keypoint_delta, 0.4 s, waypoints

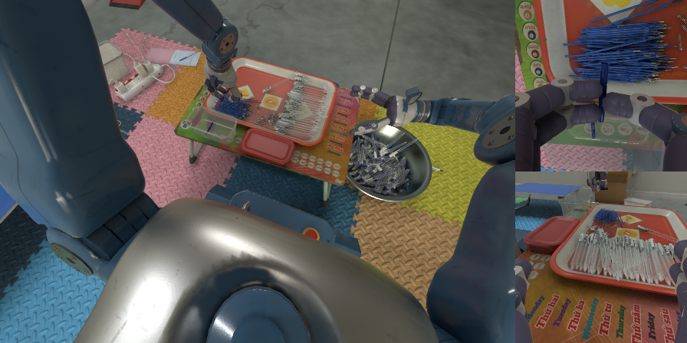R 292 471 404, -96 19 19, 18 -7 98, 126, tips 0 -75 146, 12 74 147, -12 74 147. L -112 484 474, -10 97 21, 88 19 -44, 1, tips 0 10 129, 12 -7 130, -12 -7 130. Camera 854, -1 92 40, 100 1 0

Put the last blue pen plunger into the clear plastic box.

R500500500499500500500500500 L463520443456497477463495470t500499499i500502499m500502499
